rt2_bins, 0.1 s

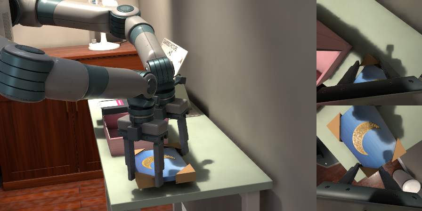R 575 -282 42, -1 0 -100, 87 -50 -1, 76. L 645 -78 45, 10 17 -98, 86 -50 0, 76. Base. Camera 695 -1416 580, -6 96 -28, 100 5 -5

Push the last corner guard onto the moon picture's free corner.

0 130 130 128 128 128 128 121 126 126 128 128 128 129 122 128 128 128
